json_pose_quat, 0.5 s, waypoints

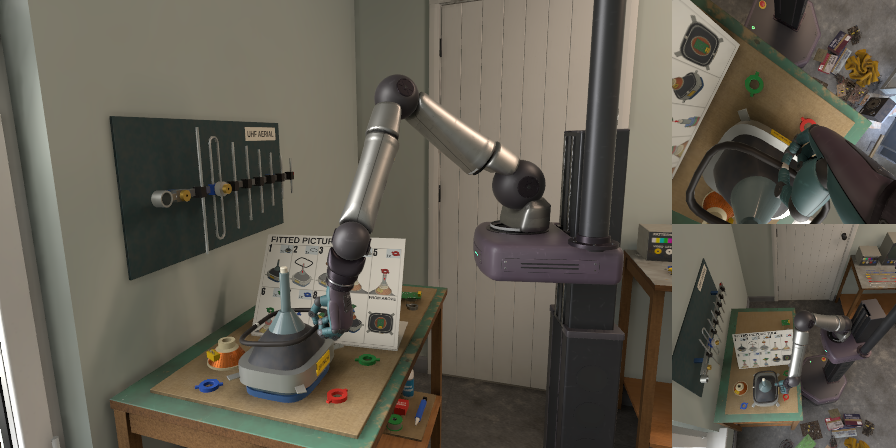R 509 211 141, 79 -21 -57, -56 10 -82, 0, tips 17 37 106, 19 55 109, 6 45 63, -10 43 56, -22 42 51. Base. Camera 243 1130 552, 22 -96 -18, -98 -22 -3
{"arm": {"position": [0.509, 0.211, 0.141], "rotation": [0.275, -0.556, 0.690, -0.372], "gripper": 0.000, "thumb": [0.017, 0.037, 0.106], "index": [0.019, 0.055, 0.109], "middle": [0.006, 0.045, 0.063], "ring": [-0.010, 0.043, 0.056], "little": [-0.022, 0.042, 0.051]}, "base": [0.000, 0.000, 0.000]}

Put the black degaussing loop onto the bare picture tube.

{"arm": {"position": [0.508, 0.211, 0.124], "rotation": [0.279, -0.532, 0.688, -0.407], "thumb": [0.020, 0.062, 0.083], "index": [0.025, 0.027, 0.085], "ring": [-0.010, 0.043, 0.055]}}
